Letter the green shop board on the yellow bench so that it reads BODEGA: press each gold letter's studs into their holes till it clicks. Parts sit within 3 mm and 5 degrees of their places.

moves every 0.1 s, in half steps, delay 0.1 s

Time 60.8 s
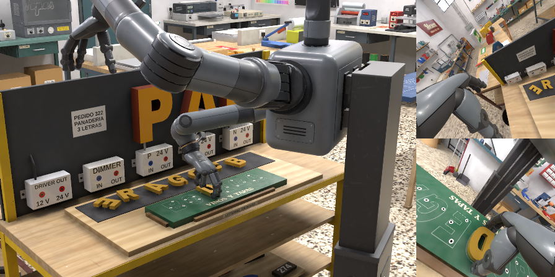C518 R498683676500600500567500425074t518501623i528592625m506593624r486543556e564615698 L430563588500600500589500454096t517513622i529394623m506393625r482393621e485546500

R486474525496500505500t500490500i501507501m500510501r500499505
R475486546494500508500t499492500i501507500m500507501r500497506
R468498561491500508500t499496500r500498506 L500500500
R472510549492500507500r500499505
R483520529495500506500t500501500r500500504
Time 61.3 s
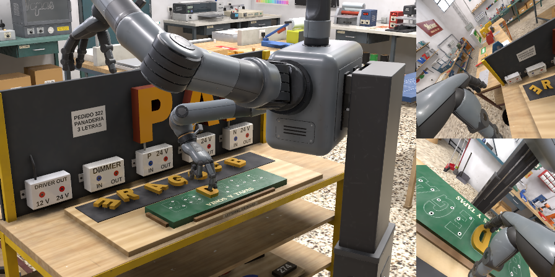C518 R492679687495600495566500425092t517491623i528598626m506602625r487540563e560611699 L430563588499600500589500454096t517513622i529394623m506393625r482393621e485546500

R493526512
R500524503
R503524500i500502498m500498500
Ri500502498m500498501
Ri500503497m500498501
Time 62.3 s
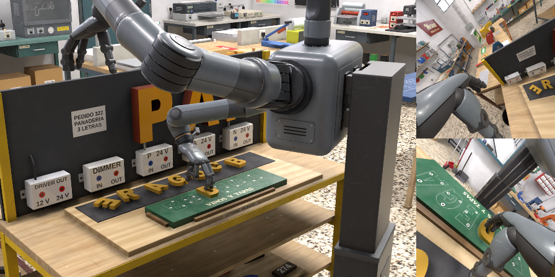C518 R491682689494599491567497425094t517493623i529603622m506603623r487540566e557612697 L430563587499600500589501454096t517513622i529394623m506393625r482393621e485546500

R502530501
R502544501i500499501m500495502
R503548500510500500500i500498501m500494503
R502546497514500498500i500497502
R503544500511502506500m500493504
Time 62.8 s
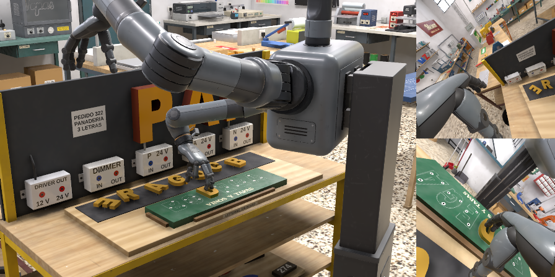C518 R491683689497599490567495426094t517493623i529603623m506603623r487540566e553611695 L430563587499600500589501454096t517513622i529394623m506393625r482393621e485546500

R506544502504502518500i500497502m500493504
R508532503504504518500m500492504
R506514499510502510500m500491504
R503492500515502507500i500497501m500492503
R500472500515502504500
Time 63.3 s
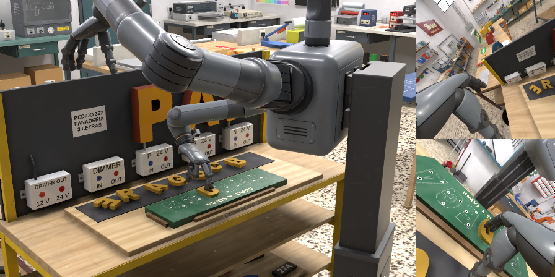C518 R491682689494599488567495426091t517493623i528600625m506601626r487540566e558612698 L430563588499600500589501454096t517513622i529394623m506393625r482393621e485546500

R500468500510500503500i500499500m500496500
R500482500506500502500i500501499m500504498
R501496498m500506497
hold
hold
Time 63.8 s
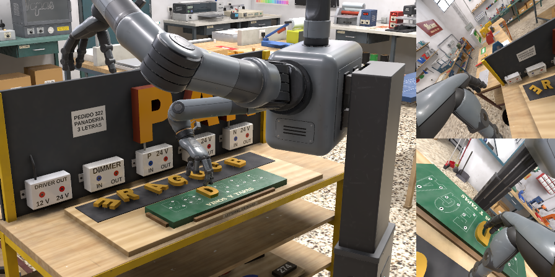C518 R491677689493600493566500425091t517492623i528600625m506600625r487540566e560611699 L430563588499600500589500454096t517513622i529394623m506393625r482393621e485546500

R494498498500506500500
R486494495498516499500
R467490487500532497500
R450486480498550496500
R433488472496566495500
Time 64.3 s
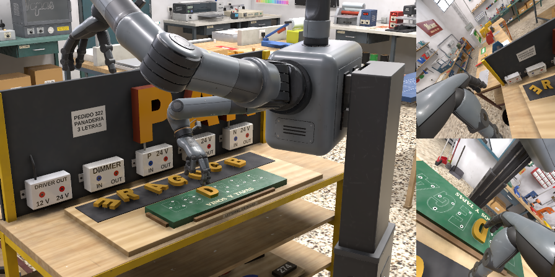C518 R486676687493600494553499415092t517492623i529600625m506601624r487540566e557611698 L430563588499600500589500454096t517513622i529394623m506393625r482393621e485546500

R426494468498574493500e483504487
R422498468499578494500
R420498469498580496500
R422498468498582496500
R422498468500580497500
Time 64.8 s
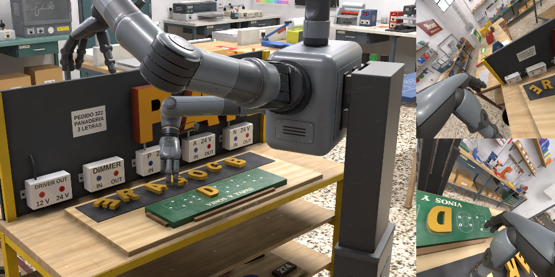C518 R466674679496600496485495401092t517492623i529601625m506601624r487540566e554614693 L430563588500600500589500454096t517513622i529394623m506393625r482393621e485546500

R422496468500580497500
R420498466498580499500
R420498466500582500500
R420496466501582498500
R420496464501580498500
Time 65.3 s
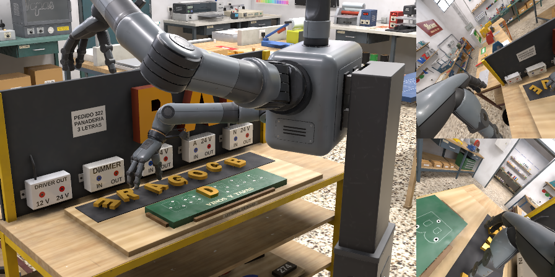C518 R445674671498600497421497438092t517492623i529601625m506601624r487540566e551619686 L430563588499600500589500454096t517513622i529394623m506393625r482393621e485546500

R420496464503580500500
R421496465503578500500e451502432
R424496467503576500500e440484434
R433496472503568500500e438474433
R444496477504556501500
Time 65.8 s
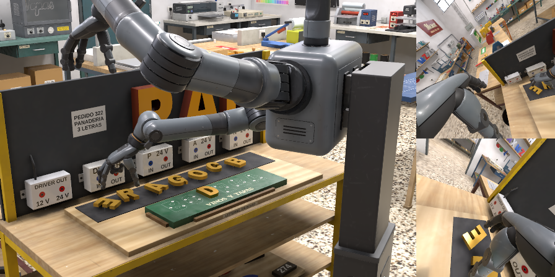C518 R424673662500600498400500505092t517492623i529601625m506601624r487540566e536616669 L430563588499600500589500454096t517513622i529394623m506393625r482393621e485546500

R461498485504538501500
R477498490503524500500
R490500497502512501500
hold
hold
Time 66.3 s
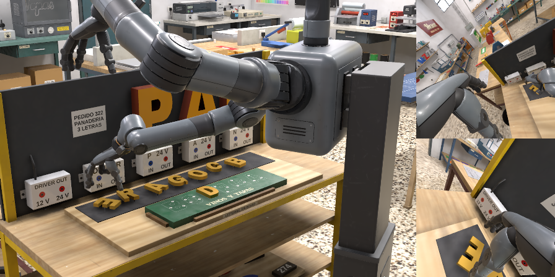C518 R417673659500600500405500531092t517492623i529601625m506601624r487540566e529612660 L430563588499600500589500454096t517513622i529394623m506393625r482393621e485546500

hold
hold
hold
hold
hold
R503512500500502500500
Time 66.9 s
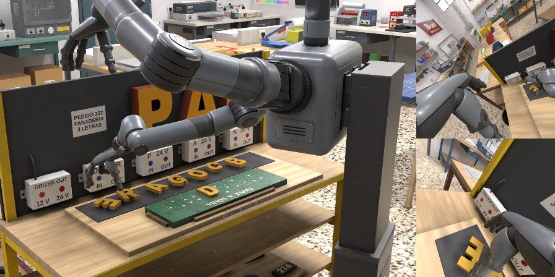C518 R417673659499600500405500531092t517492623i529601625m506601624r487540566e529612660 L430563588500600500589500454096t517513622i529394623m506393625r482393621e485546500

R504528498
R505548496498500499500
R505560496e489490479
R504554498e485486481
R502536501e486486479
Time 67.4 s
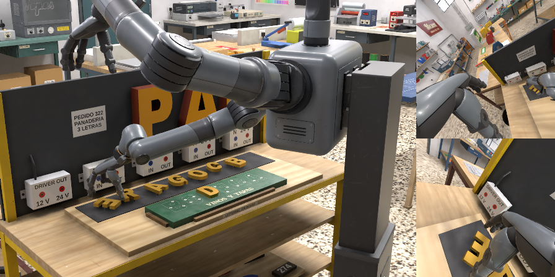C518 R418684659500600499405500532092t517492623i529601625m506601624r487540566e527611655 L430563588499600500589500454096t517513622i529394623m506393625r482393621e485546500

R502518501e491494486
Re496500495
hold
hold
Rt500504500i500496500m500497500
Rt500510500i499491500m500491500
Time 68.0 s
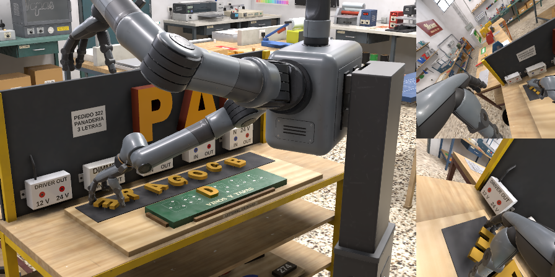C518 R418687659500600499405500532090t517493623i528599625m506600624r487540566e526610653 L430563588499600500589500454096t517513622i529394623m506393625r482393621e485546500

Rt500513500i499488500m500487500
Rt500512500i499488500m500488500
Rt500509500i500501500m500488500
R500498500t500512501i500496501m500497500
Rt501522500i499491501m500493500r500500497
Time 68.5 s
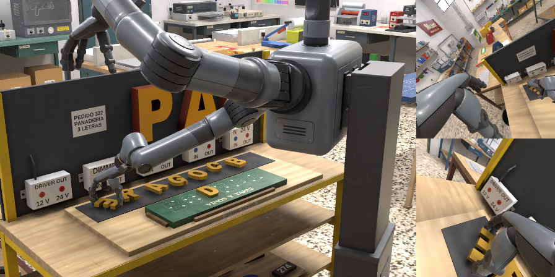C518 R418687659500600499405500532072t517502623i528591625m506590625r487540566e526610653 L430563588499600500589500454096t517513622i529394623m506393625r482393621e485546500

Rt501531498i499485500m500488499
Rt501529498r500500497
Rm500486498r500500497
Rt503528498r500500497
Rr500500497
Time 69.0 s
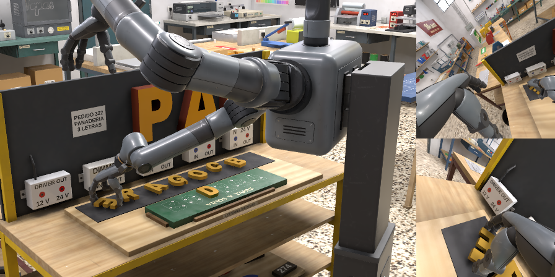C518 R418687659500600499405500532070t516504624i528590625m506591625r487540561e526610653 L430563588500600500589500454096t517513622i529394623m506393625r482393621e485546500

hold
R500496500r500501497
R500482500e503504525
R502466501e509504547
R508448503498496499500r500501499e517506566
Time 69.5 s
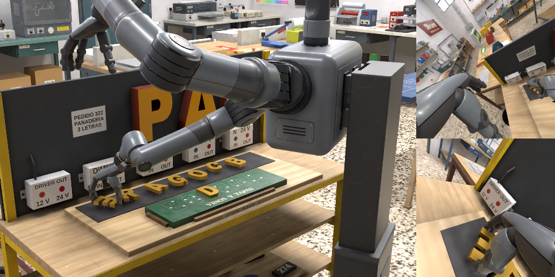C518 R417683659500600499405500532070t516504624i528590625m506591625r487541558e528610658 L429563588500600500589500454096t517513622i529394623m506393625r482393621e485546500

R516438505498488499500e527508573
R537452511500472500500e546520581
R559476518500456500500t503529498r500501499e563524586
R582494528498440499500
R593498533498428499500
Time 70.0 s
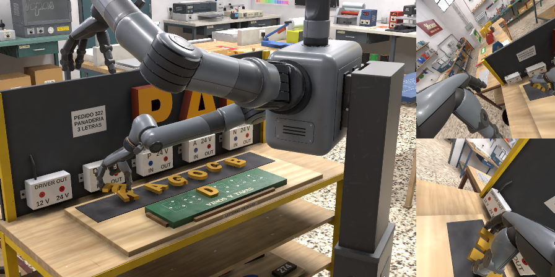C518 R429674662500600500400500501070t517504624i528590625m506591625r486543557e541615681 L429563588500600500589500454096t517513622i529394623m506393625r482393621e485546500

R599500535497422500500
R600500534497422500500
R600500534498422499500
R600500534498422499500
R599498533498422499500
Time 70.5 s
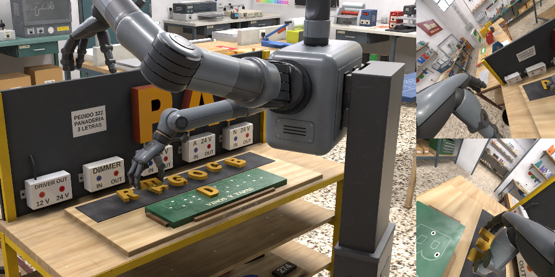C518 R456674671500600500424500435070t517504624i528590625m506591625r486543556e559608701 L430563588500600500589500454096t517513622i529394623m506393625r482393621e485546500

R599498533498422499500
R598498533498422499500
R598500533498422499500
R599498535498420499500
R599498535498420499500
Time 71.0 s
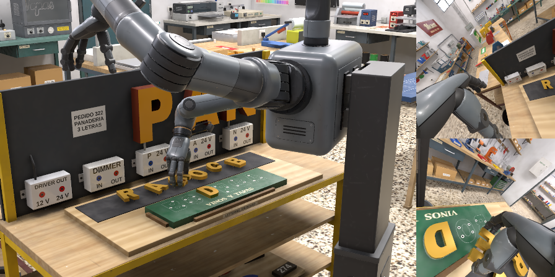C518 R483674680500600500486500401070t517504624i528590625m506591625r486543556e568603707 L430563588500600500589500454096t517513622i529394623m506393625r482393621e485546500

R598500533498422499500
R597500531498424499500
R590500531498428499500
R581500526498436499500t504529498m500487499e518474516
R564510521498450499500e513478513
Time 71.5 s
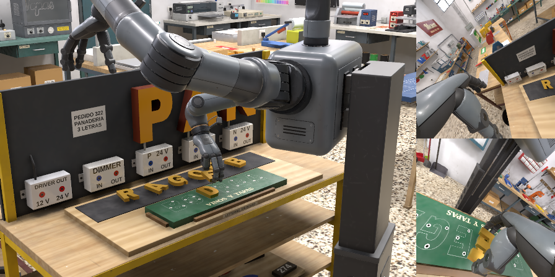C518 R507674688499600499550500413070t517504624i528590625m506590625r486543556e575598711 L430563588500600500589500454096t517513622i529394623m506393625r482393621e485546500

R546518515500462497500e506490505
R527524508501478498500
R509524504500492500500
R502516501500498500500
hold
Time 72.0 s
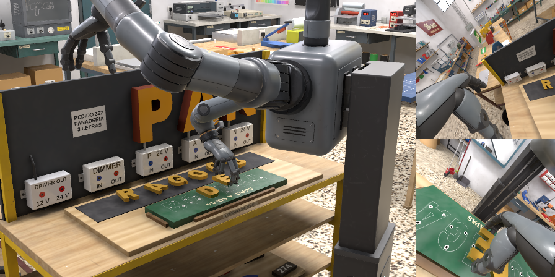C518 R514679690500600499565499424070t518504624i528590625m506590625r486543556e575598712 L430563588499600500589500454096t517513622i529394623m506393625r482393621e485546500

hold
Rt501529497
hold
R500500500
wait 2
R498508499500498500500
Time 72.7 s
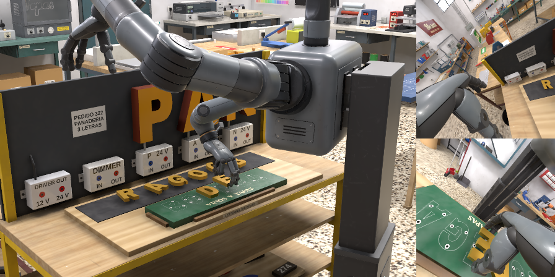C518 R514679690500600500565500424070t517504624i528591625m506591625r486543556e575598712 L430563588499600500589500454096t517513622i529394623m506393625r482393621e485546500

R497516498500496500500
R498518499
R500516500
R500516500
R501514498
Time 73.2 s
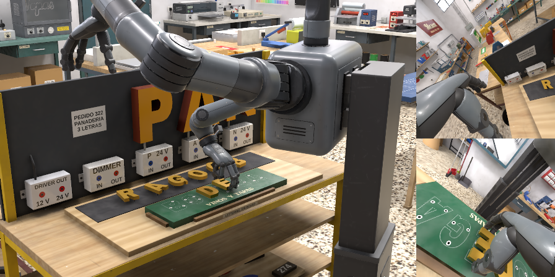C518 R513683690500600500566500425070t517504624i528591625m506591625r486543556e574601710 L430563588500600500589500454096t517513622i529394623m506393625r482393621e485546500

hold
R500502500
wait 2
Rt501514500i500493500m500493499
R500500500t500499500i500499500m500499500
R500498500i500501500m500501500
R500494500t500499500i500502500m500502500
R500482500t500499500i500503500m500503500
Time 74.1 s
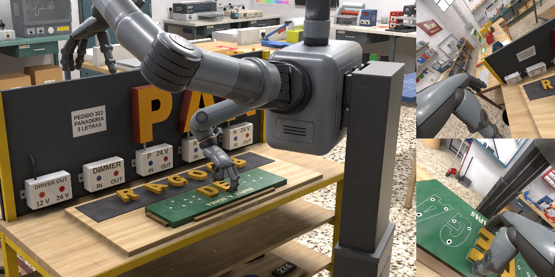C518 R513684690500600499566499425074t517501623i528592625m506592625r486543556e573601710 L430563588500600500589500454096t517513622i529394623m506393625r482393621e485546500

R499472502t500498500i500503500m500503500
R490474513498500503500t500492500i501508500m500508500r500499504
R479484527496500505500t500492500r500499505
R463492545494500508500r500499505
R456500552493500510500r500499505
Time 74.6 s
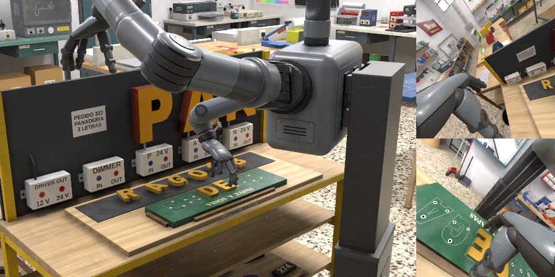C518 R510679693497600498567500425091t517493624i529601625m506600625r487542560e572599711 L430563588499600500589500454096t517513622i529394623m506393625r482393621e485546500

R467512540494500508500r500499505
R483522522r500499504
R494528508499500502500
R499530502r500500501
R500538500
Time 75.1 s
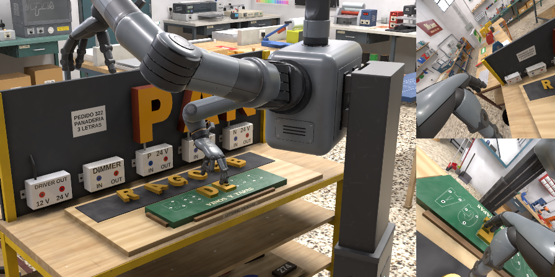C518 R504682701493599492567499425094t517492623i529602624m506603623r487540566e566601708 L430563588499600500589501454096t517513622i529394623m506393625r482393621e485546500

R501544498504500501500i500498500
R501544496508500499500i500497501m500497502
R501542496512502501500
R504542498507502510500i500495501m500496503
R508538499501502518500i499495501
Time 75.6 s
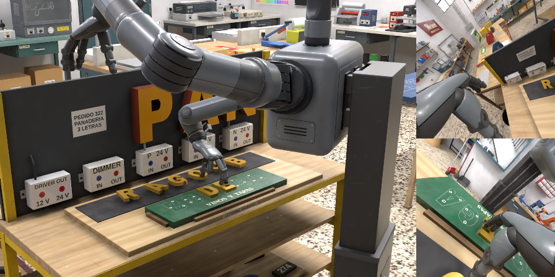C518 R503683701498600491567494426095t517492623i529603624m506604622r487540566e563602706 L430563587499600500589501454096t517513622i529394623m506393625r482393621e485546500

R507522498i499494502m500495504
R504506498510502510500
R501484498514502505500m500496502e527480518
R498468499512502504500i500496501e521474519
R498470499i500499500m500500499
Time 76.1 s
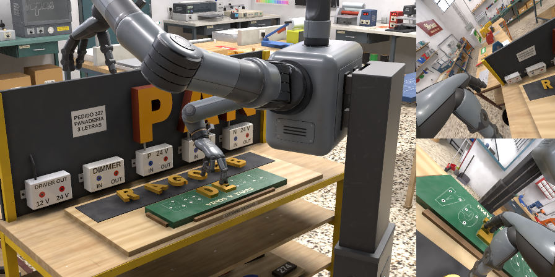C518 R504680701494599491567498426090t517492623i528598626m506599626r487540566e568599709 L430563588500600500589500454096t517513622i529394623m506393625r482393621e485546500

Ri500502499m500503499
Ri500504499m500503499
Rm500502499
hold
R500500500501500498500
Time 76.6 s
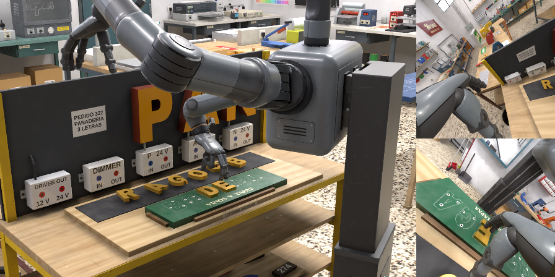C518 R504677701492599493567500425092t517492623i529601625m506601625r487540566e569598710 L430563588499600500589500454096t517513622i529394623m506393625r482393621e485546500

R500498500501506498500
R498498503500514500500
R494496508498530499500
R491494511498550496500
R489492517496566495500
